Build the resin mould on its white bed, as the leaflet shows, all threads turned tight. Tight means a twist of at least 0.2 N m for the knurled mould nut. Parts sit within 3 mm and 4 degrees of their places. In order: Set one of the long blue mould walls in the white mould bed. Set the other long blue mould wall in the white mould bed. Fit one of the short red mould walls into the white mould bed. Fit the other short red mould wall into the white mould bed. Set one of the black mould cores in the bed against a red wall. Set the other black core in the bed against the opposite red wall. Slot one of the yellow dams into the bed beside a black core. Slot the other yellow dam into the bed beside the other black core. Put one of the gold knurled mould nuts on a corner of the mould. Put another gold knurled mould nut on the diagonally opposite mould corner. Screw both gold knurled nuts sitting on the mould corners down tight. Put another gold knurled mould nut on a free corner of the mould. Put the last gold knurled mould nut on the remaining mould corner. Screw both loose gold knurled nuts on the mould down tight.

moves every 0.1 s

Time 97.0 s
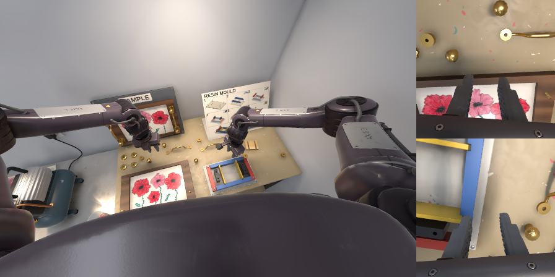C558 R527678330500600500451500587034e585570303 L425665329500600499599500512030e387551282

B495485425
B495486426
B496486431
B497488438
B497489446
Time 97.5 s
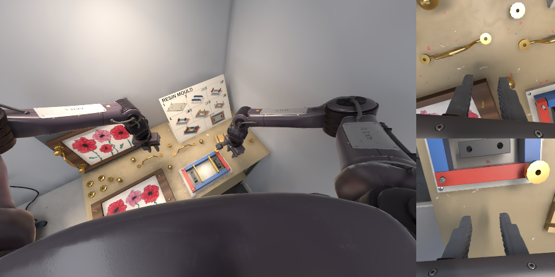C558 R527678330500600500451500587034e582570305 L424665329499600499599501512030e384551280

B497491455
B498493466
B499496478
B500498490
hold
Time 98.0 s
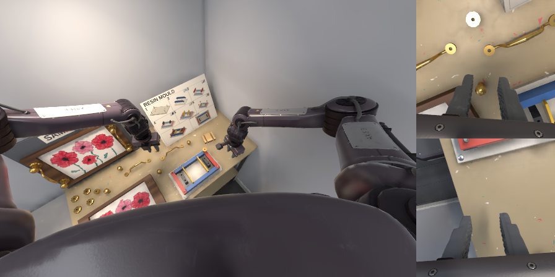C558 R527678330500600500451500587034e584570304 L424665329499600499599501512030e386552283

hold
hold
hold
hold
hold
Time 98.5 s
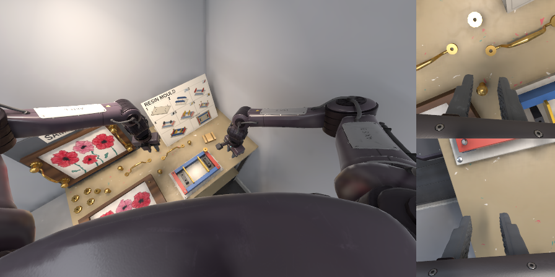C558 R527678330500600500451500587034e585570303 L425665329500600500599500512030e387552282

hold
hold
L496505506500496500505
L491512515500492500500
L486519524500489500500
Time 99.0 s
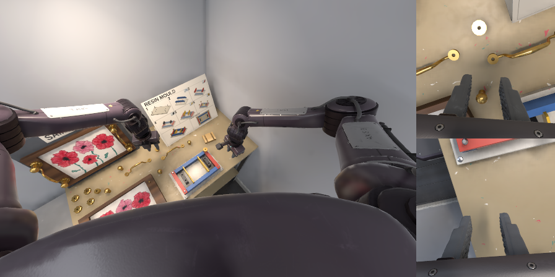C558 R527678330500600500451500587034e585570304 L422669334500600499598500520035e389554284

L484524529501486500500
L485529527501487500500
L488530520501490500500
L494525511501494500500
L498517503
